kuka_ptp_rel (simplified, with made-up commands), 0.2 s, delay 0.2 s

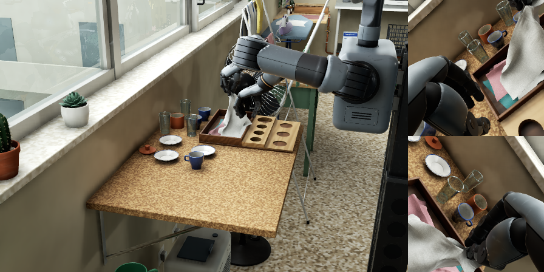R joints 15 57 -9 120 50 -77 13, 566 -304 164, 4 -11 -99, 93 36 -1, 0, tips 14 39 124, 24 50 125, 6 50 126, -13 48 121. L joints 100 29 -88 105 -121 75 -79, 446 -123 144, 4 -4 -100, -100 9 -4, 24, tips 17 -26 123, 25 -67 124, 6 -67 124, -14 -66 121. Torso joints 736. Base. Camera 91 1618 794, 27 -88 -39, -96 -29 0

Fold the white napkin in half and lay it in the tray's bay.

R: PTP_REL {A1 -2.54, A2 0.61, A3 1.77, A4 2.21, A5 -1.82, A6 -1.37, A7 3.19}
L: GRIP(23.9)
